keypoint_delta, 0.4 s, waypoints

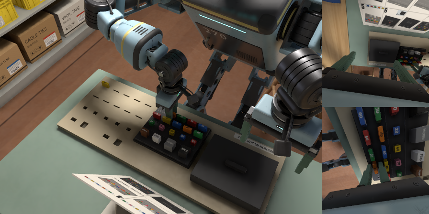R 11 766 621, 0 100 0, -52 0 -85, 20. L 210 534 326, 0 100 0, -79 0 61, 110. Camera 819, -2 76 64, 100 3 0

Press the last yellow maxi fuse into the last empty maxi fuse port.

R499479501499500500499500500 L500500500
